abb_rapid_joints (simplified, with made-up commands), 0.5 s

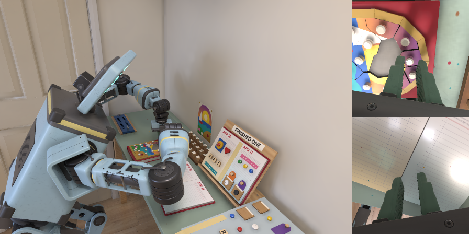R joints 137 55 -97 123 -81 89 -144, 438 -236 82, 1 0 -100, 51 -86 0, 21. L joints 140 23 -107 97 -76 79 -34, 515 80 59, 0 0 -100, 97 -25 -1, 18. Torso joints 307. Base. Camera 63 -1037 769, 39 82 -42, 90 -43 1
T_ROB_R: MoveAbsJ [136.9,55.1,-96.6,122.7,-81.4,89.4,-143.8], v10, fine, tool0;
T_ROB_R: g_MoveTo 20.6;
T_ROB_L: MoveAbsJ [139.8,22.8,-106.7,96.9,-75.8,78.6,-34.0], v10, fine, tool0;
T_ROB_L: g_MoveTo 17.9;
Set_torso [307.3];
Set_base [0.0,0.0,0.0];

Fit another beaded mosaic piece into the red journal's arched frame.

T_ROB_R: MoveAbsJ [136.8,55.1,-96.6,122.7,-81.5,89.3,-143.8], v10, fine, tool0;
T_ROB_L: MoveAbsJ [139.7,24.5,-107.5,86.1,-78.0,82.8,-60.3], v200, fine, tool0;
T_ROB_L: g_MoveTo 20.9;
Set_torso [308.2];
